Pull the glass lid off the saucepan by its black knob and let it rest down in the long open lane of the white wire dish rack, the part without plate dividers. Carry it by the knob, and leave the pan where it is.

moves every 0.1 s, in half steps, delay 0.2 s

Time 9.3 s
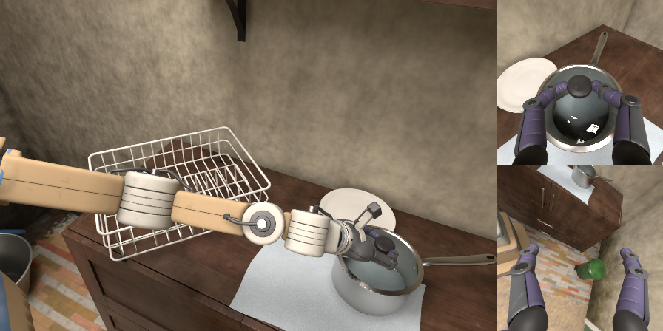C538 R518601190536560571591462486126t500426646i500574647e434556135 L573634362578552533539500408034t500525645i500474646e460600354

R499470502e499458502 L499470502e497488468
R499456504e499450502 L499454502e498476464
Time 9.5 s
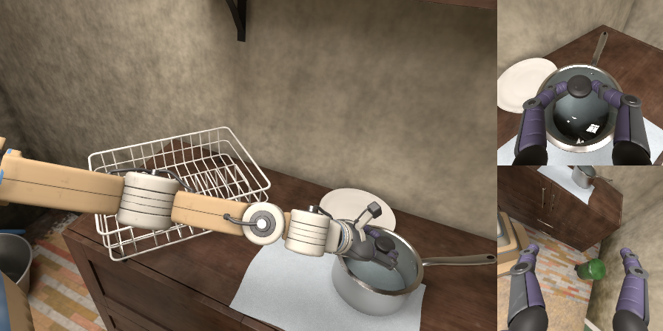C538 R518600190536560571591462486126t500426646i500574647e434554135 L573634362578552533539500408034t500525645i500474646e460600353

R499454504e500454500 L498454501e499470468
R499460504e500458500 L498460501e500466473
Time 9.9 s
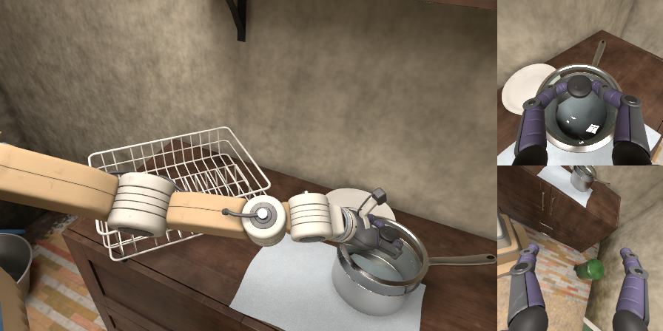C538 R518591190536560571591462486126t500426646i500574647e434544135 L573624362579552533539499408034t500525645i500474646e459595347

R499464502e502458501 L498466501e503458476
R499464504e502456501 L498464499e503454476
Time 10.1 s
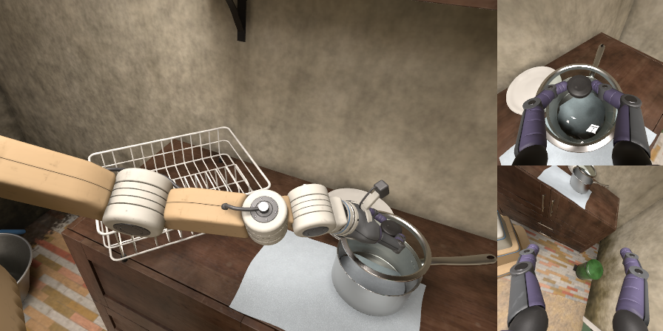C538 R518587190536560571591462486126t500426646i500574647e434540135 L573620362579552533539500408034t500525645i500474646e460591345

R499464504e502456501 L499462502e504450474
R499464502e502454501 L499464502e506448473
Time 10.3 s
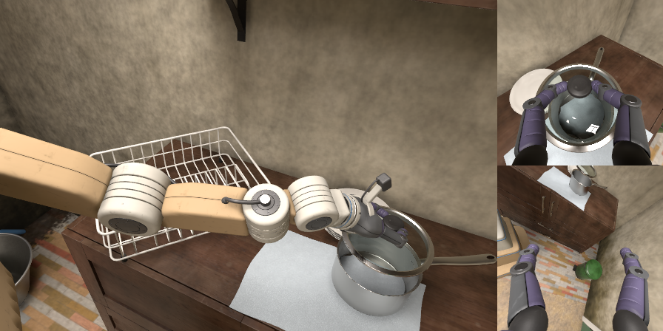C538 R518582190536560571591462486126t500426646i500574647e434535135 L573616362579552533539500408034t500525645i500474646e460587342

R501470502e502456499 L499472502e506446473
Re502472499 Le507462477
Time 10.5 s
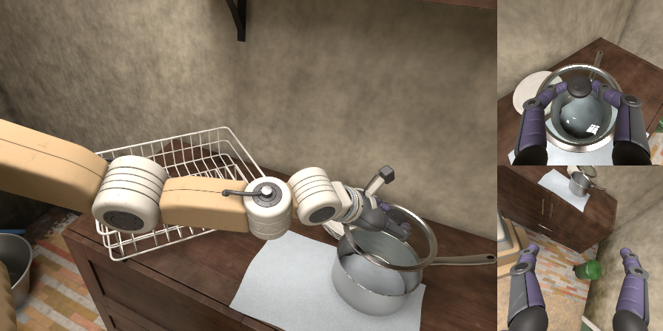C538 R518578190536560571591462486126t500426646i500574647e434530135 L573612362579552533539499408034t500525645i500474646e460581340

hold
hold
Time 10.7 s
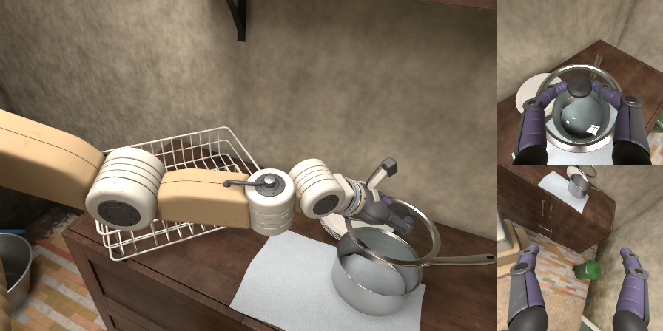C538 R518575190536560571591462486126t500426646i500574647e434527135 L573609362579552533539499408034t500525645i500474646e460577338

hold
hold
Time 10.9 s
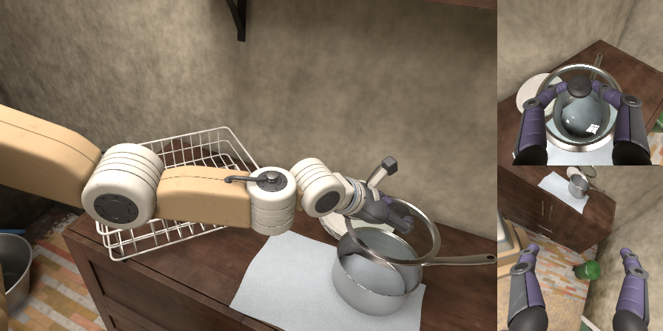C538 R518576190536560571591462486126t500426646i500574647e434527135 L573610362579552533539499408034t500525645i500474646e460577337

L485500514500498500500
L468498530500494500500
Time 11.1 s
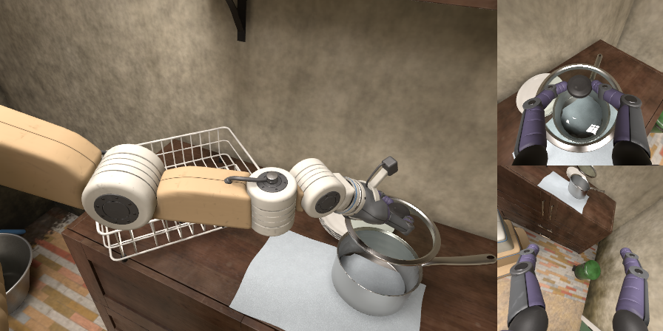C538 R518576190536560571591462486126t500426646i500574647e434527135 L573609362579552533539500408034t500525645i500474646e460577337

L448500547500488500500
L434498562500482500500
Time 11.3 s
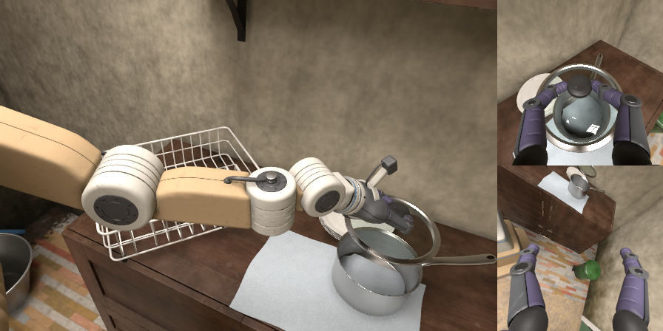C538 R518576190536560571591462486126t500426646i500574647e434527135 L571609364578552534540500408034t500525645i500474646e458582338

L422498573500478500500
L419498576500478500500
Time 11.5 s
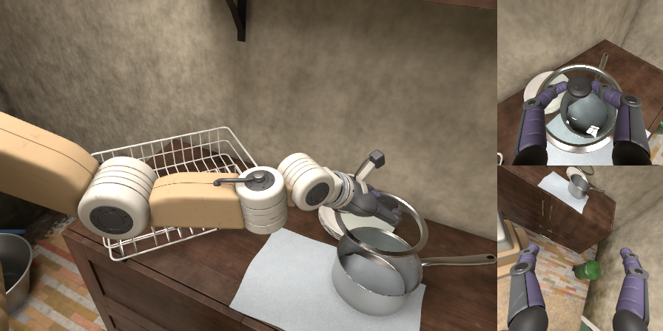C538 R518576190536560571591462486126t500426646i500574647e434527135 L565609369577552538544500410034t500525645i500474646e454588339

L417500575500478500500
L417502575500476500500
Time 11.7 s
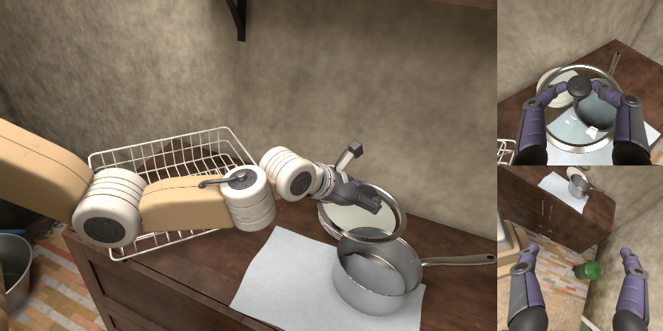C538 R518576190536560571591462486126t500426646i500574647e434527135 L557608377574552544551499414034t500525645i500474646e449594341

L417504575496476499500e468528530
L419504576494478498500e469524535
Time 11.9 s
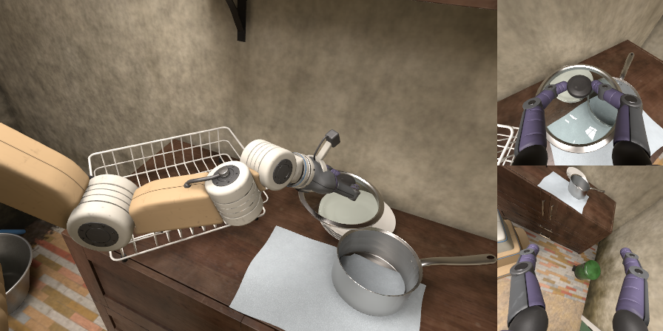C538 R518576190536560571591462486126t500426646i500574647e434527135 L548608385570552549558499418034t500525645i500474646e445598343

L416504577494478498500e469520533
L415506577492476498500e469518533
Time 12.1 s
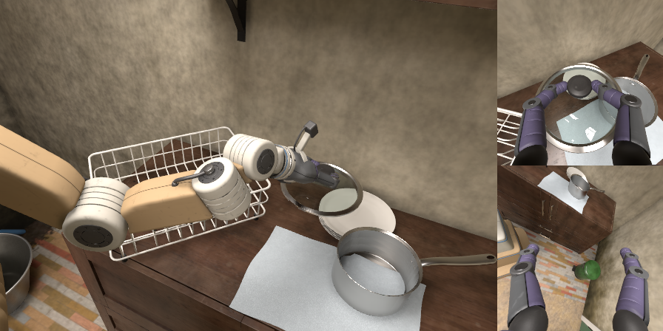C538 R518576190536560571591462486126t500426646i500574647e434527135 L539608392566552554564497423034t500525645i500474646e441601347

L414508572492478498500
L413508574492478500500
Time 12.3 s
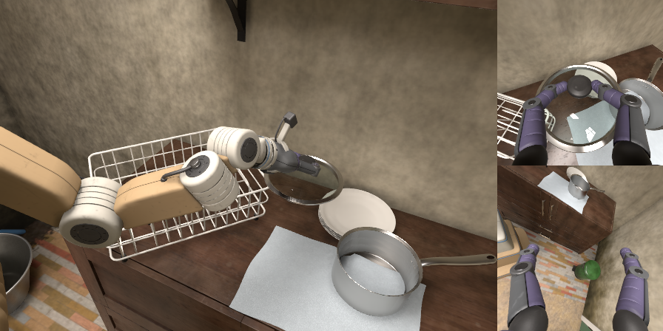C538 R518576190536560571591462486126t500426646i500574647e434527135 L530608400562553558570495429034t500525645i500474646e437603350

L414510572492478500500
L414512572492478500500
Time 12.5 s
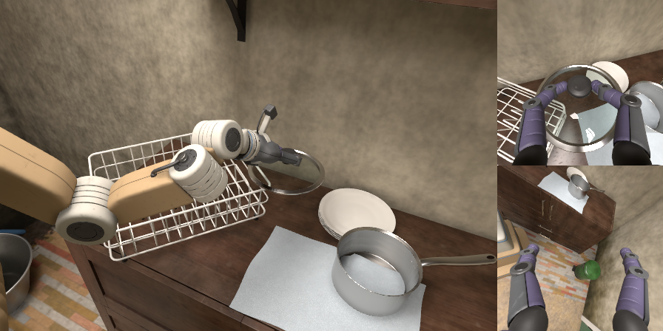C538 R518576190536560571591462486126t500426646i500574647e434527135 L520609407559554560575492434034t500525645i500474646e433605354

L410514571492478500500e466506538
L410512569492478500500e465504540
